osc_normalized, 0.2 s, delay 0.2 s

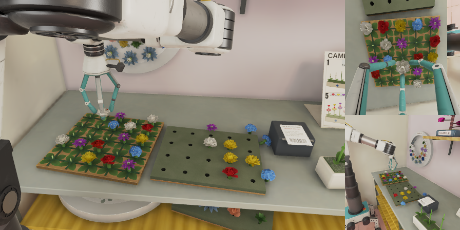R 519 -30 135, 0 1 -100, -75 66 0, 45, tips 0 -30 200, 25 14 200, -25 14 199. Base. Camera -250 -329 604, 85 7 -52, 9 -100 1

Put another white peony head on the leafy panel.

[-0.001, -0.002, -0.119, 0.000, 0.000, 0.000, 0.52, 0.000, 0.000, 0.000, 0.000, 0.000, 0.000, 0.000, 0.000, 0.000, 0.000, 0.000, 0.000]
